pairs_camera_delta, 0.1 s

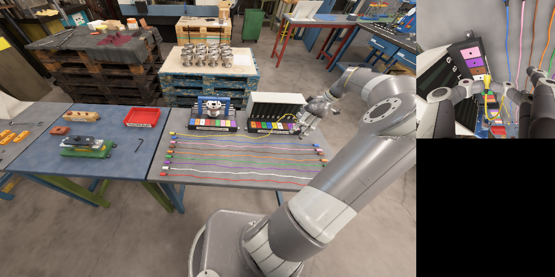R 492 -96 792, -26 48 84, -35 76 -55, 7, tips 0 -13 158, 30 95 176, 0 17 161, -30 95 176. Base. Camera 677, 0 -63 -77

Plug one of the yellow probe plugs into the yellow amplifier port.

position x=-24 y=-7 z=+3 rotation rx=+5.0 ry=-6.3 rz=+9.7 grip=-7 thumb thumb_x=+0 thumb_y=+23 thumb_z=-17 index index_x=+0 index_y=+0 index_z=+0 middle middle_x=+0 middle_y=-36 middle_z=-28 ring ring_x=+0 ring_y=+0 ring_z=+0 | base forward=+0 left=+0 turn_left=+0.0
